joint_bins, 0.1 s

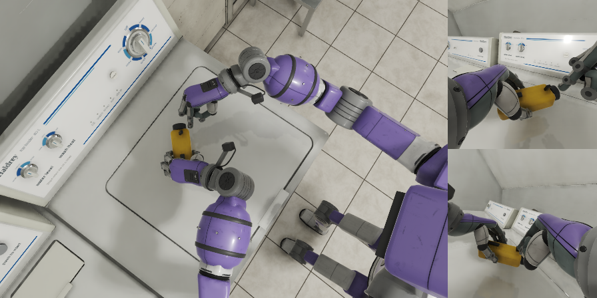R joints 88 16 -32 66 83 -61 -14, 661 15 145, -1 62 -79, 70 57 44, 0, tips 21 44 80, 17 48 125, 6 44 74, -10 40 66. L joints 114 34 -92 103 34 -81 128, 643 92 91, 45 -30 -84, -71 -69 -13, 46, tips 14 -14 124, 21 -76 125, 4 -76 125, -13 -75 122. Torso joints 425. Camera 462 148 948, 11 -16 -98, -82 -58 0

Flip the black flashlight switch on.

128 128 128 127 129 128 127 0 128 128 128 128 128 128 128 128 128 128 128 128 128 128 128 128 128 128 128 84 128 128 128 128 128 128 128 128 128 128 128 128 128
